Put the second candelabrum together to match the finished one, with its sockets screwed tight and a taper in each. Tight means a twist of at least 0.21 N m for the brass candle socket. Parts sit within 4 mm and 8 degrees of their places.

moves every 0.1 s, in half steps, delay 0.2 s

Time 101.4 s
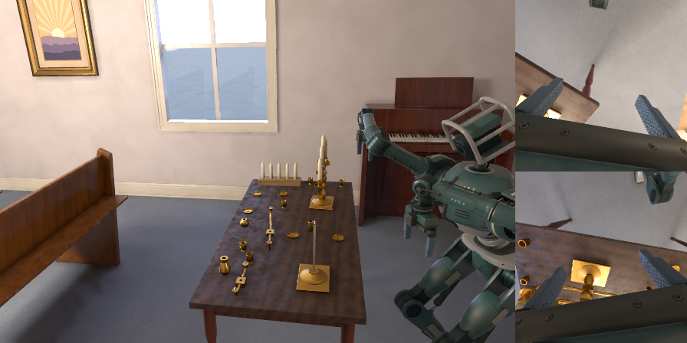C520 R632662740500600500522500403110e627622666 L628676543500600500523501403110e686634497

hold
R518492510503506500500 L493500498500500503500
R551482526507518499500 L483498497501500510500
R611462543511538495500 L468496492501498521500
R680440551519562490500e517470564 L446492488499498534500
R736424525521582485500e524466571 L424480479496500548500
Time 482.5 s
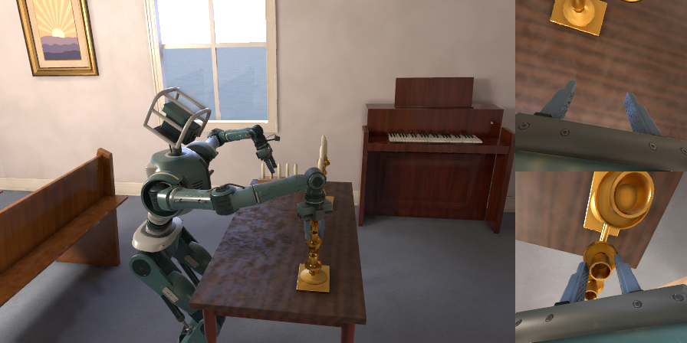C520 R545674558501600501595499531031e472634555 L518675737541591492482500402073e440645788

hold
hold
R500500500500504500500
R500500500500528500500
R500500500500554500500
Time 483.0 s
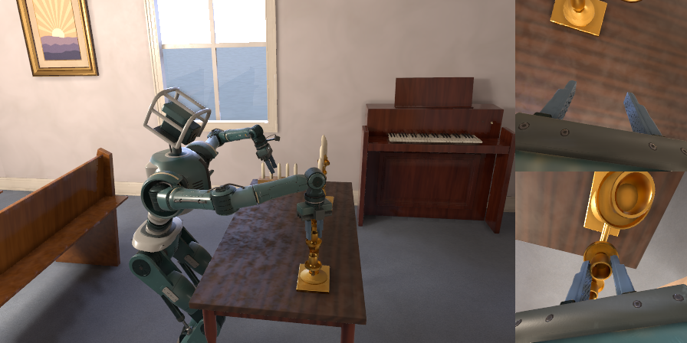C520 R545674558501600501595499530030e472634555 L518675737541591492482500402073e440645788

R500500500500580500500
R501500501500600500500
R501500501500608500500
R501500501500610500500
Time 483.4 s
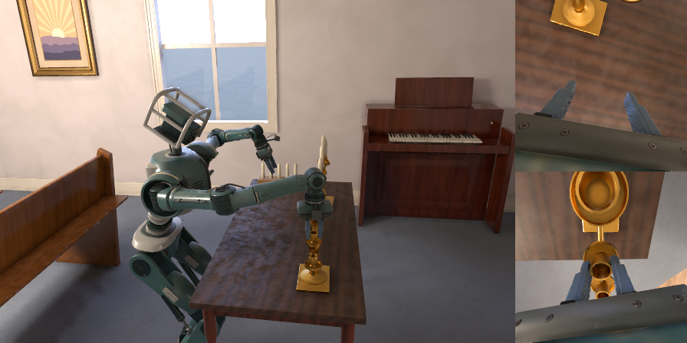C520 R545674558501600501599499483029e472634555 L518675737541591492482500402073e440645788

R503500500500610500500
R503500500500610500500
R503500500500610500500e500492503
R503500500500610500500
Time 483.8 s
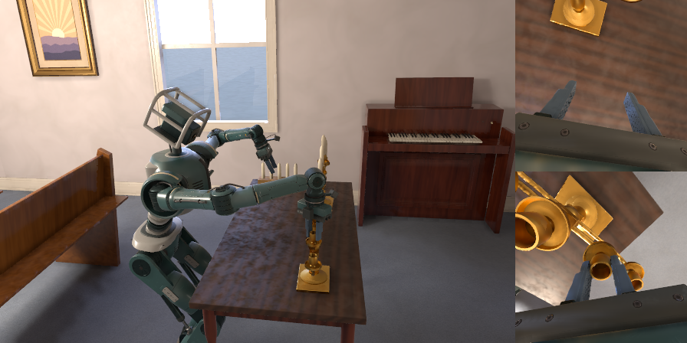C520 R545674558501600501554500416029e472634556 L518674737541591492482500402073e440645788

R503500500500608500500
R501500499500608500500
R501500499500610500500
R501500499500610500500
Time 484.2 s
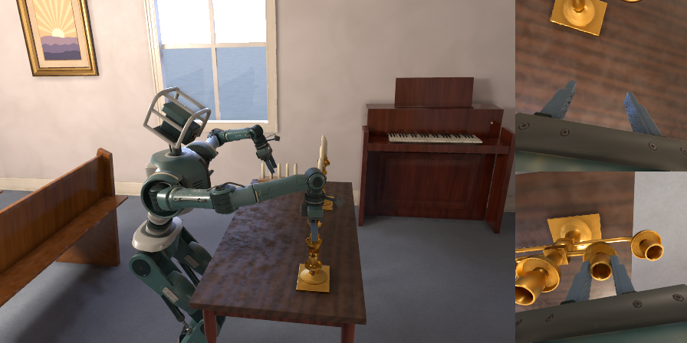C520 R545674558501600501465501406029e471633555 L518674737541591492482500402073e440645788

R501500499500602500500
R501500499500592500500
R501500499500568500500
R501500499500546500500
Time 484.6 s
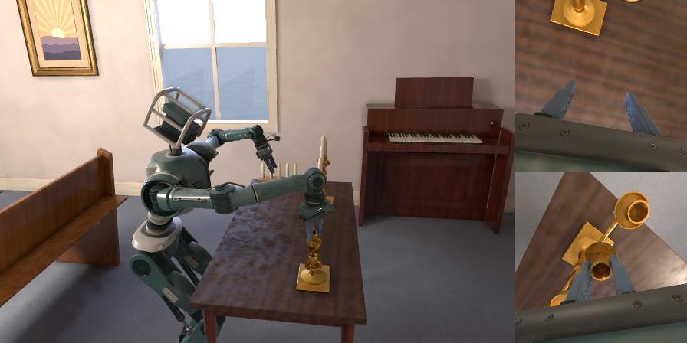C520 R545674559501600501413502450029e471633555 L518675737541591492482500402073e440645788

R501500499500534500500
R501500499500532500500
R501500499500532500500
R501500499500532500500
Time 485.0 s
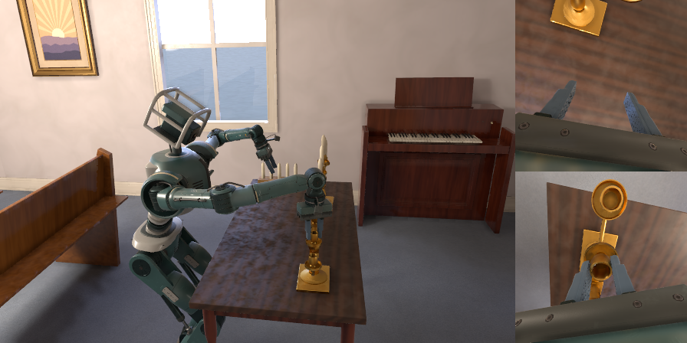C520 R545674559501600501401501483029e471633555 L518675737541591492482500402073e440645788

R501500499500532500500
R501500499500532500500
R501500499500524500500
R501500499500516500500
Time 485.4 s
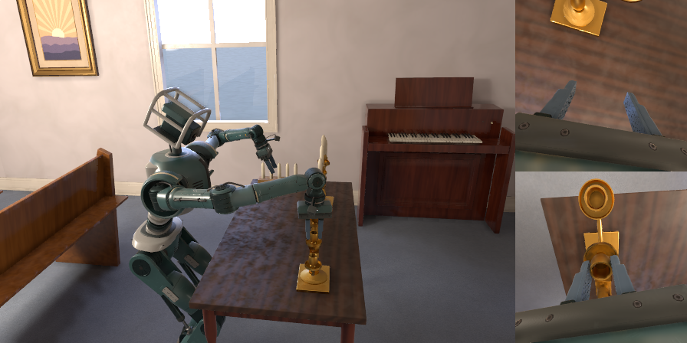C520 R545674559501600501400501510029e471633555 L518675737541591492482500402073e440645788

R501500499500514500500
R500500500500496500500
hold
hold
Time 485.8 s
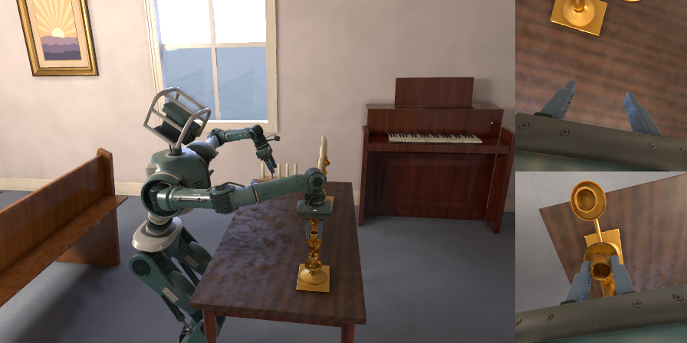C520 R545674559501600501402501517030e471633555 L518675737541591492482500402073e440645788

hold
hold
R500500500500512500500
R500500500500524500500
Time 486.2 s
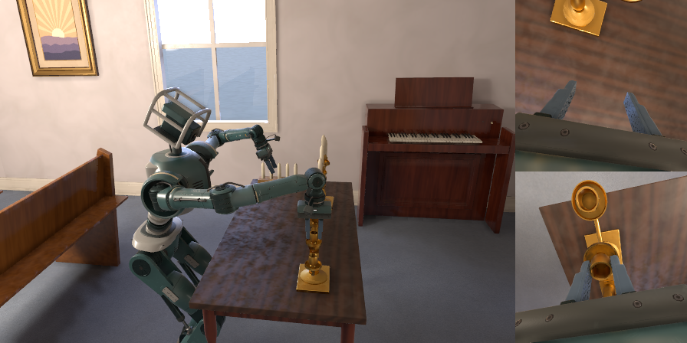C520 R545674559501600501401501515029e471633555 L518675737541591492482500402073e440645788

R500500500500520500500
hold
hold
R500500500500504500518 L501502516500500500462
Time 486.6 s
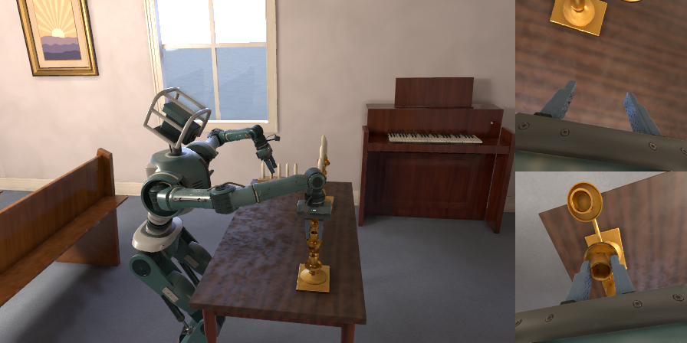C520 R545674559501600501403501523029e471633555 L518675737541591492482500402073e440645788

L504506535500500503500
R500500500500504500500 L506510558
R500498500 L510512577501500504500
R500486500 L511514589501500504500
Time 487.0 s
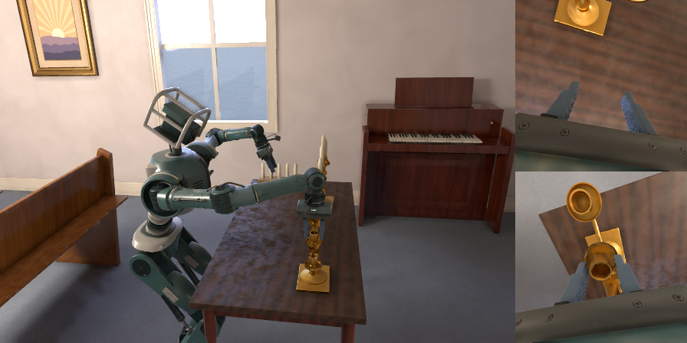C520 R545674558501600501403501525047e471633555 L519676745540591492482500402055e436643789

R496472499 L511516598501500504500
R472462494496498501500 L513516602501500504500
R444460488491494503500 L513514602501500504500
R418474482490490504500 L511516601501500504500
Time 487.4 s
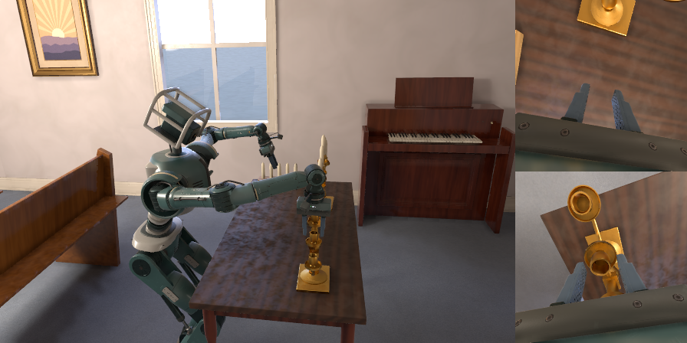C520 R543669558501600500403501524048e470631554 L521679766537593493482500402035e430641789

R403490477489488503500 L511516603503500506500
R396504476486488503500e415492429 L513516602503500506500e520514503
R396510476487490504500e416494439 L514516601501500504500
R394516477487490504500e422506448 L514516601501500504500
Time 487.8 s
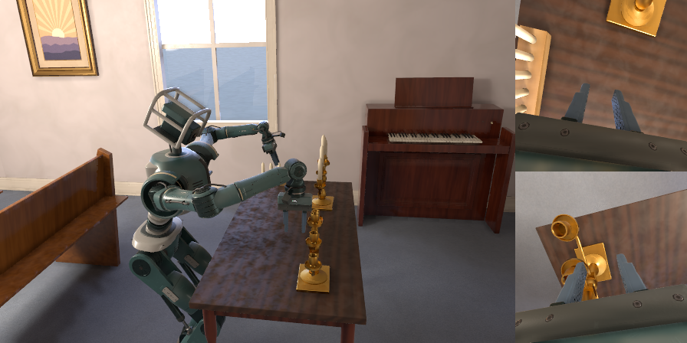C520 R523665554500600490401502516047e453629539 L524683788533594494482500402035e432642789

R396520476487488504500e417514452 L514516601503498506500
R399526476487488504500 L515514602503498506500
R401530476486488503500 L515514602503500506500
R406530477486488503500 L514514595
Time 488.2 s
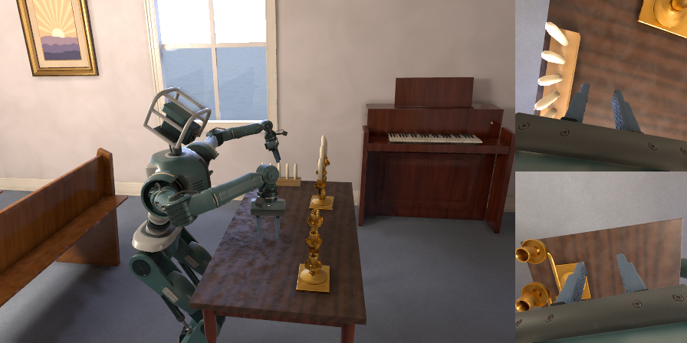C520 R497670548500598479400501507047e435632528 L527686814528596494483499402035e442645788

R415528482489490503500 L513512582503500503500
R437522486491492503500 L510508562
R461514491 L509506541503500503500
R482506495499498501500 L505502523
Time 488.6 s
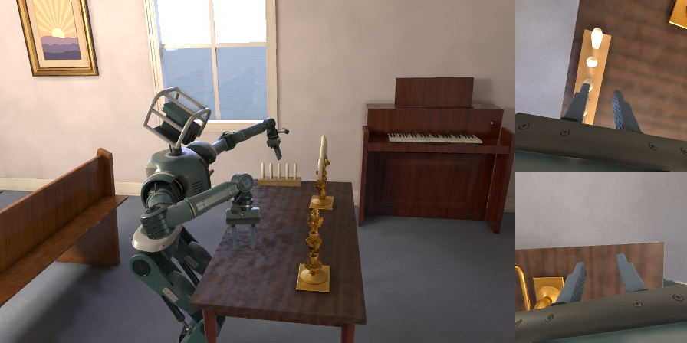C520 R482675545501596471400501500047e420638523 L529689829527596494482499402035e459649783

hold
hold
hold
hold
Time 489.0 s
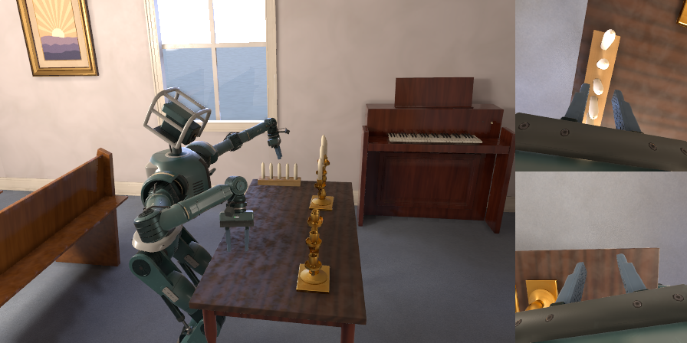C520 R480676545501596471400500499047e418639522 L529689832526597495482500402035e464649781

hold
L500514500
L500532500
R500500500 L499550501
L497560503
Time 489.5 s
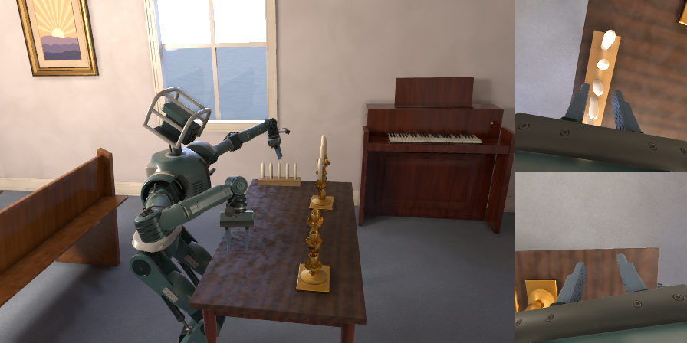C520 R480676545500596471400500499047e418639522 L529692832526597495482500402035e463650781

L497560500
L499552499
L499540501
L499530501
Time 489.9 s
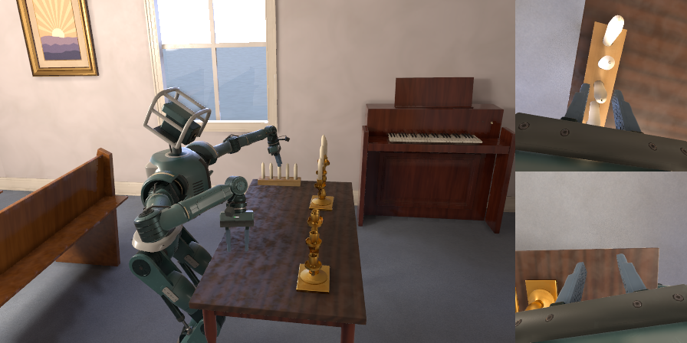C520 R480676545500596471400500499047e418639522 L529704832526597496482500402035e461654782

L500516500
hold
hold
hold
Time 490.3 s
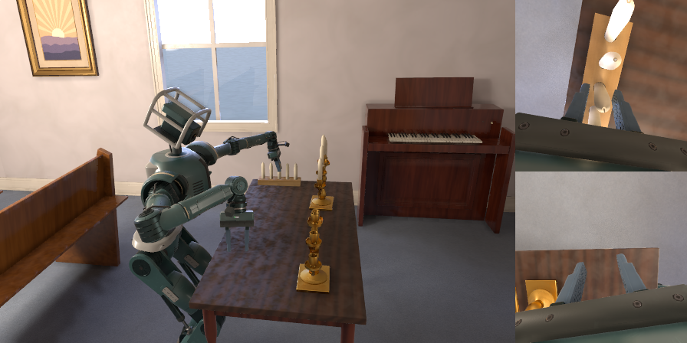C520 R480676545500596471400500499047e418639522 L529709832526597496482500402035e461655782

hold
L501500499500500500465
hold
hold
hold
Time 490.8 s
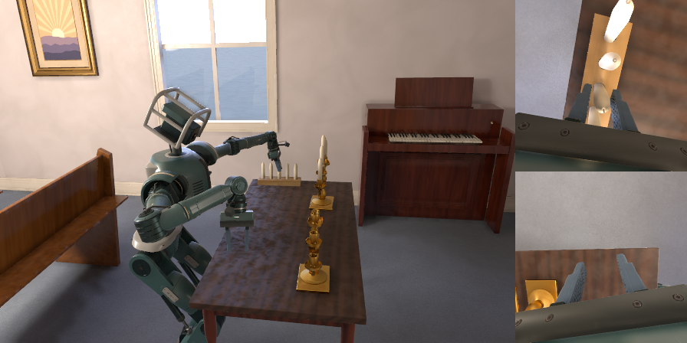C520 R480676545500596471400500499047e418639522 L529709832526597496482500402021e461655782

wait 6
L500492500
L500478500500504500500
L500452497500512500500
L502424493500518500500
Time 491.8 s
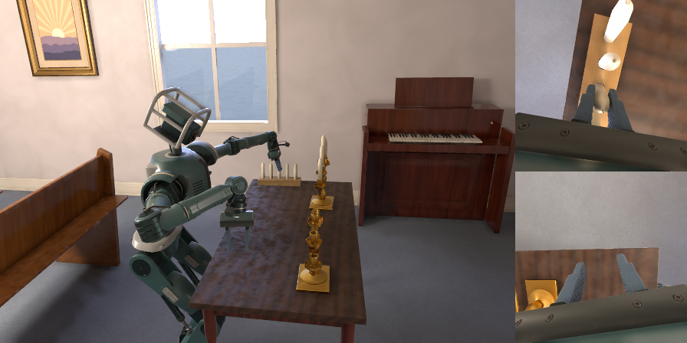C520 R480676545500596471400500499047e418639522 L529708832526597495482500402020e461655782

L503426477500518500500
L506452452501514501500
R500500500 L507476435500510503500
L508482420497508500500
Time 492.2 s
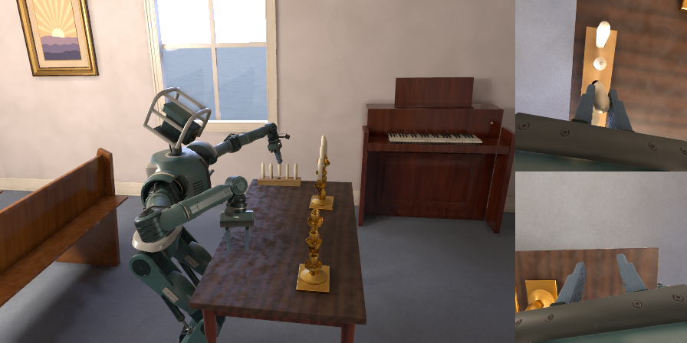C520 R480676544500596471400500499047e418639522 L529694828525597493470501405020e459651783

L510482404497510500500
L510480393499510501500
L513480390497510500500
L514480388497510500500
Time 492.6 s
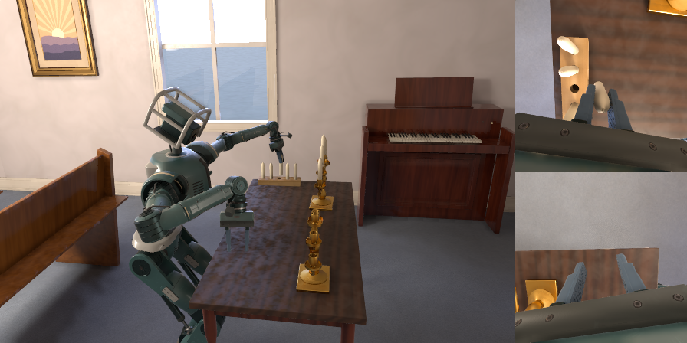C520 R480676545500596471400500499047e418639522 L532689807523597491462501407020e450649786

L513480390497510500500
L514480391499510499500
L514478391500510500500
L514478391499510501500
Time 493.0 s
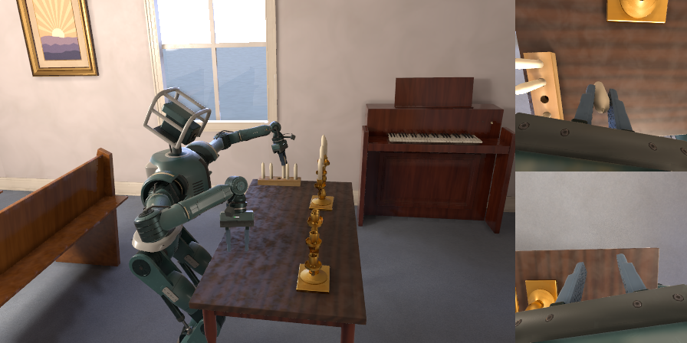C520 R480676544500596471400500499047e418639522 L534685786523597489456500410020e449648787

L514480391499510501500
L514480391500510500500e543508487
L513478393500510500500
L513478393499510499500
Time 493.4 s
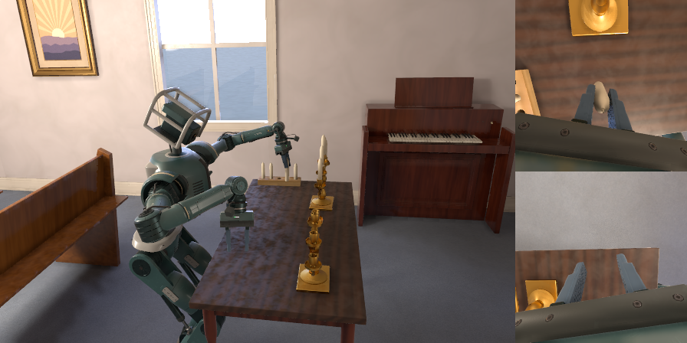C520 R480676545500596471400500499047e418639522 L537680761522597487450500414020e458651784

L514480391499510499500
L514478391500510500500
L513478393500510500500
L513480393500510500500
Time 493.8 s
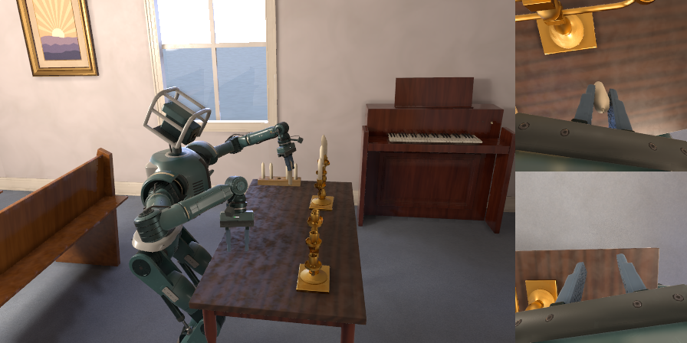C520 R480676545500596471400500499047e418639522 L540676738521597486443500418020e471653777

L513480393499510501500
L513478393499510501500
L513478393499510499500e557478441
L513480393499510499500e553472437
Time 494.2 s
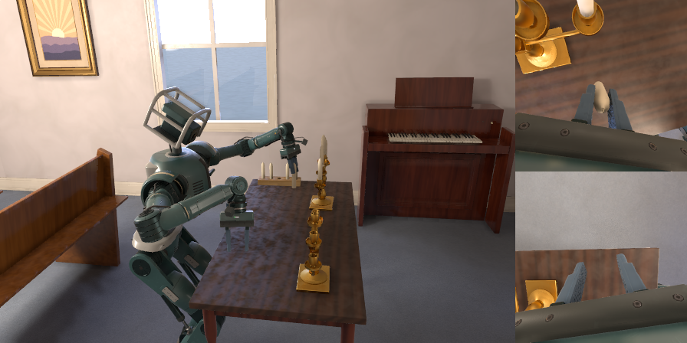C520 R480676545500596471400500499047e418639522 L544670711519597483437499423020e485653764

L513478393500510500500e552476430
Re500500500 L513480390500510500500e546468427
L513480393500510497500e539462428
L513478393499510499500
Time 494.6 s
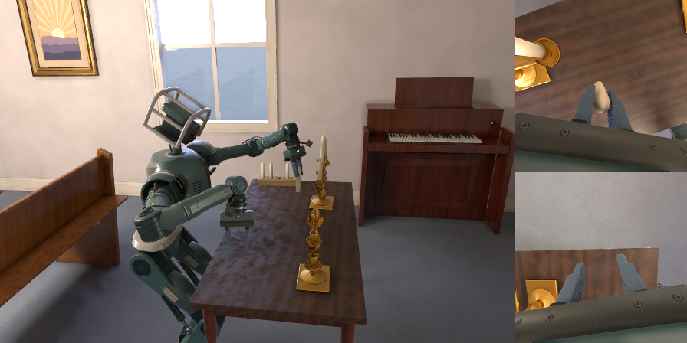C520 R480676545500596471400500499047e418639522 L546666687518597482431499428020e497647749

L513478393499510499500
L513480393500510500500
L513478393500510500500
L513478393499510499500
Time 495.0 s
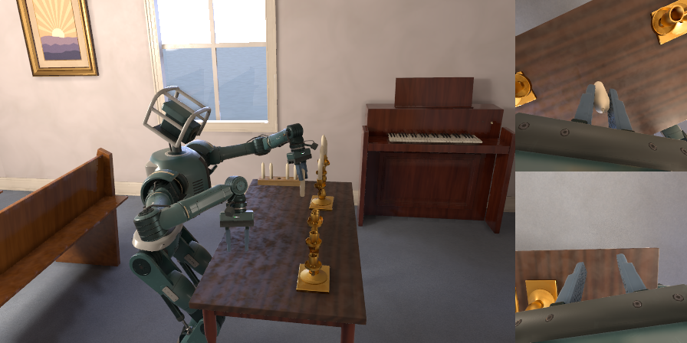C520 R480676545500596471400500499047e418638522 L549662666517597481426499433020e504641730

L513478393499510499500
L513480401499510499500
L511484420500508497500
L510486435499506499500
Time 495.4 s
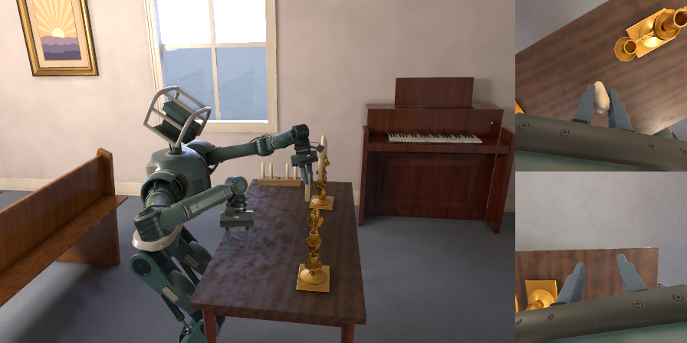C520 R480676545500596471400500499047e418638522 L552657642515597480421499439020e505634707

L509488444499504499500
L506492458499504499500
L503496480
hold
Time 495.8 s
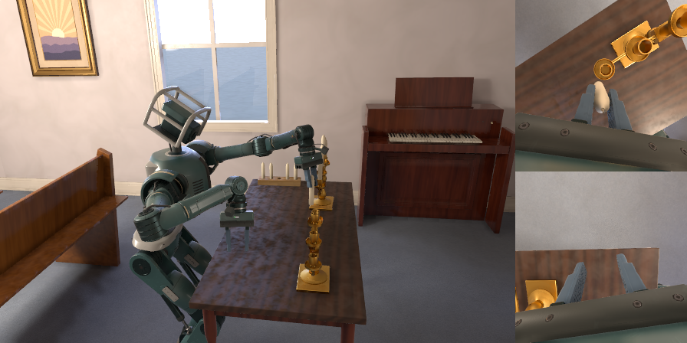C520 R480676544500596471400500499047e418638522 L554654627514597479418499443020e502630692

hold
hold
L506502489
L512506480
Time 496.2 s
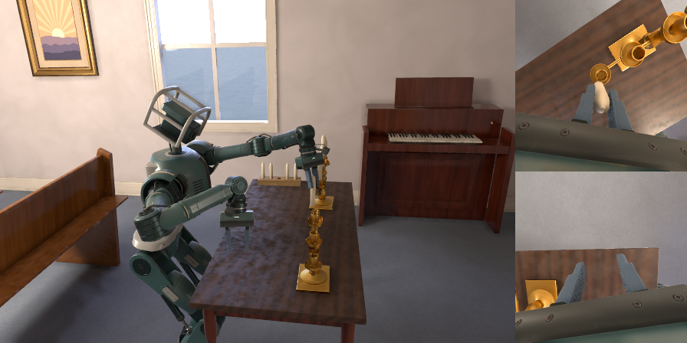C520 R480676545500596471400500499047e418638522 L554654627515596478418499443020e502630692

L513510476
L512512480
L507508490
L503502497
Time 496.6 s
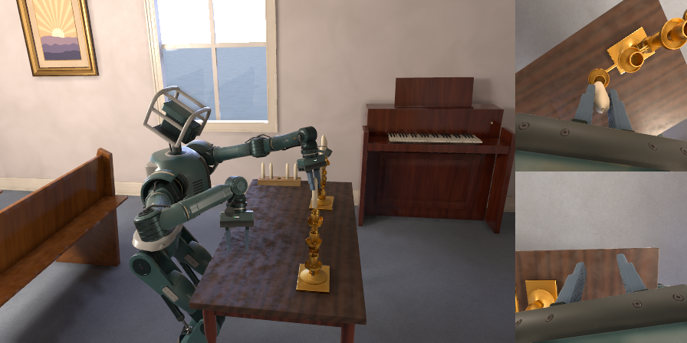C520 R480676544500596471400500499047e418638522 L556656622514597478418499443020e499629684

hold
hold
hold
L500502500
L500506500
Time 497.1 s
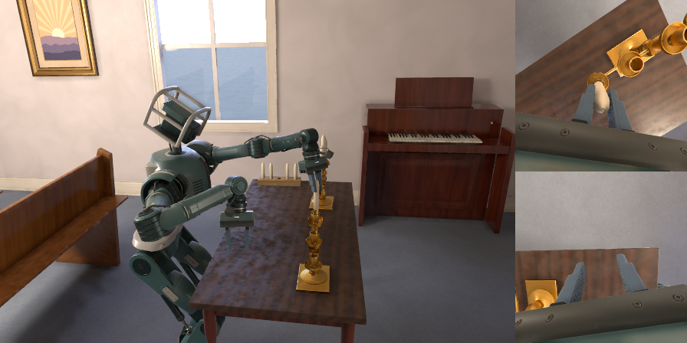C520 R480676544500596471400500499047e418638522 L557657622515597478418499443020e499629684

L500510500
L500510500
L500510500
L500510500
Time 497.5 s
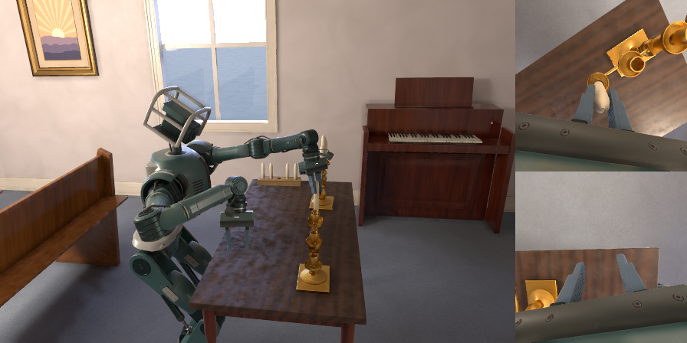C520 R480676544500596471400500499047e418638522 L557658622514597478418499443020e499630684

L500512500
L500512500
L500510500
L500510500
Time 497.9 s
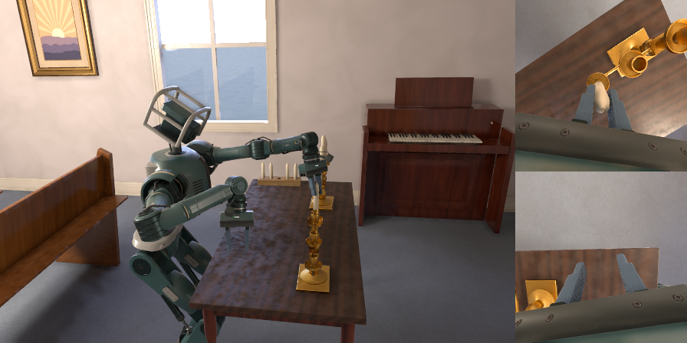C520 R480676544500596471400500499047e418638522 L557661622514597478418499443020e500632686

L500510500
L501510501
L500510500
L500508500
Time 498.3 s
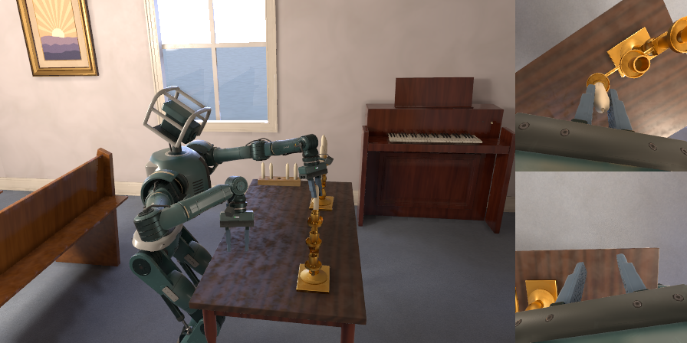C520 R480676544500596471400500499047e418638522 L557663622514597478418499443020e501633686

hold
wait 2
L500502500501500501515
hold
hold
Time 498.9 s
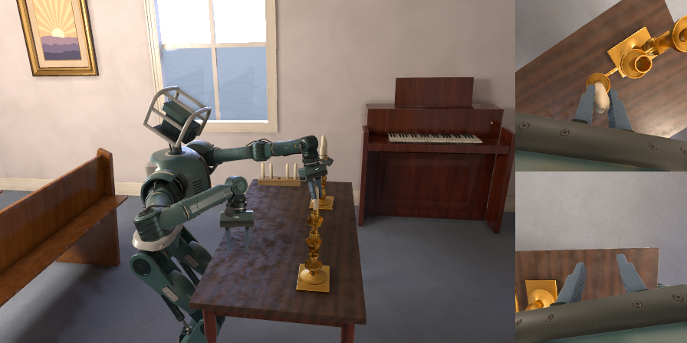C520 R480676544500596471400500499047e418638522 L557664622514597478418499443020e501633686

hold
hold
hold
L499498501
L493492513
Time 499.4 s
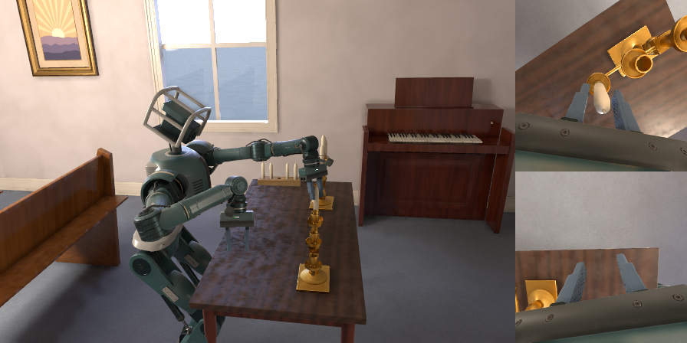C520 R480676544500596471400500499047e418638522 L557664622514597479418499443035e501633686

L487488527
L486492555499496499500
L487498582499492499500
L490504602499490499500
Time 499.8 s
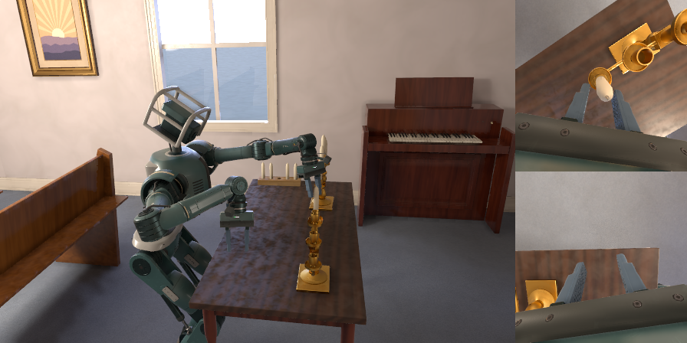C520 R480676544500596471400500499047e417638522 L554662628515597479419500442035e504635696

L490506607497490500500
L490506610497490500500
L491506612499490499500
L491506612499490499500
